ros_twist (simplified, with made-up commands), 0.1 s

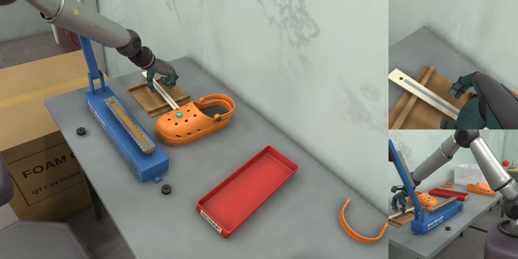R 682 17 838, 3 -1 -100, 98 -17 3, 47, tips 15 15 124, 24 77 126, 6 78 125, -10 40 66, -22 39 60. Camera 144 -644 1468, 54 47 -70, 73 -68 9

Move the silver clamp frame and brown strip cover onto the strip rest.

twist: {linear: {x: 0.001, y: 0.000, z: 0.099}, angular: {x: 0.00, y: 0.00, z: 0.00}}
gripper: {position: 0.047}
thumb: {thumb_x: 0.000, thumb_y: 0.000, thumb_z: 0.000}
index: {index_x: 0.000, index_y: 0.000, index_z: 0.000}
middle: {middle_x: 0.000, middle_y: 0.000, middle_z: 0.000}
ring: {ring_x: 0.000, ring_y: 0.000, ring_z: 0.000}
little: {little_x: 0.000, little_y: 0.000, little_z: 0.000}
